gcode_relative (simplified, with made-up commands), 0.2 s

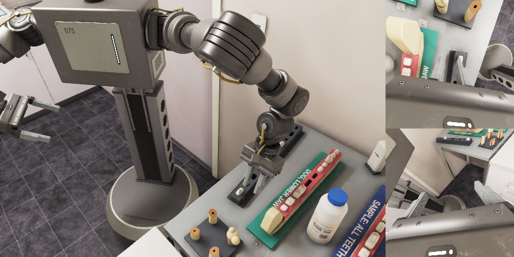R 355 -71 252, -32 79 -52, 95 28 -15, 110. L 362 537 92, 28 -19 -94, -57 -82 0, 28. Base. Camera 874 498 764, -72 -18 -66, -20 98 -5

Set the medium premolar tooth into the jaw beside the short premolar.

T2 G91 G1 X-8.9 Y-20.6 Z-12.6
